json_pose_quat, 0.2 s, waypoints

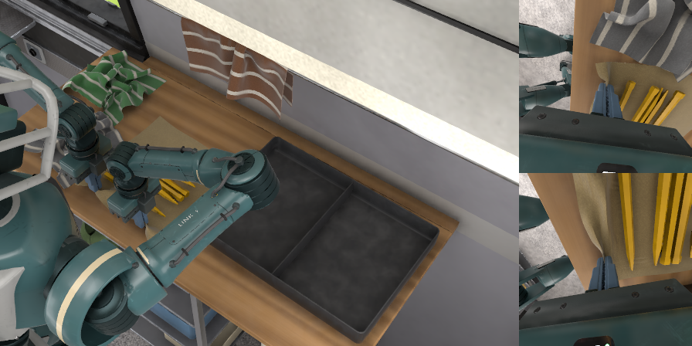R 312 -16 18, 3 0 -100, 100 -1 3, 2. L 315 126 33, 1 1 -100, 100 0 1, 2. Base. Camera -255 -763 1290, 51 38 -78, 60 -80 0
{"right": {"position": [0.312, -0.016, 0.018], "rotation": [0.009, 0.710, 0.704, 0.012], "gripper": 0.002}, "left": {"position": [0.315, 0.126, 0.033], "rotation": [0.000, -0.708, -0.706, -0.005], "gripper": 0.002}, "base": [0.000, 0.000, 0.000]}

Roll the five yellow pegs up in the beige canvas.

{"right": {"position": [0.314, -0.017, 0.028], "rotation": [0.004, 0.710, 0.704, 0.008], "gripper": 0.000}, "left": {"position": [0.317, 0.126, 0.035], "gripper": 0.000}}
